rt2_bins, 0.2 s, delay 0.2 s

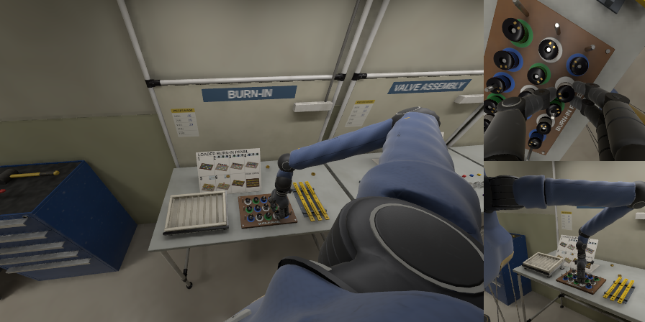R 432 -537 53, -1 0 -100, -100 10 1, 23, tips 0 -24 176, 15 23 178, -15 21 178. Base. Camera 122 -61 889, 62 -45 -64, -59 -81 0

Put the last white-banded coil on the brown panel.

0 128 128 125 128 128 128 241 128 128 128 128 128 128 128 128 128 128 128 128
